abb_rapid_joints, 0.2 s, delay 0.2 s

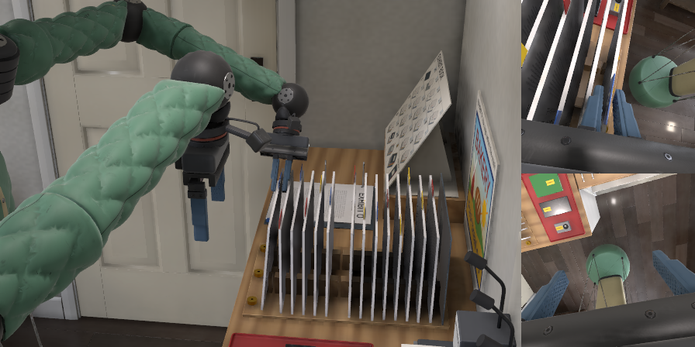R joints 98 48 -82 122 -79 98 -104, 625 -146 488, 0 0 -100, 0 -100 0, 110. L joints 70 78 -87 105 123 -64 -76, 650 447 220, -5 -65 -76, -100 -2 9, 14. Torso joints 816. Base. Camera 869 -1155 1081, -14 88 -46, 99 15 -2
T_ROB_R: MoveAbsJ [97.6,47.6,-82.5,122.3,-78.9,98.2,-104.2], vmax, fine, tool0;
T_ROB_R: g_MoveTo 110.0;
T_ROB_L: MoveAbsJ [70.2,78.5,-87.1,104.5,123.5,-64.0,-75.6], vmax, fine, tool0;
T_ROB_L: g_MoveTo 14.1;
Set_torso [816.1];
Set_base [0.0,0.0,0.0];

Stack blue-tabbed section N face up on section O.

T_ROB_R: MoveAbsJ [97.6,47.3,-82.6,121.9,-78.9,98.3,-104.2], vmax, fine, tool0;
T_ROB_L: MoveAbsJ [69.6,78.1,-87.3,103.8,123.9,-64.1,-76.2], vmax, fine, tool0;
T_ROB_L: g_MoveTo 0.1;
Set_base [-0.1,0.0,0.0];
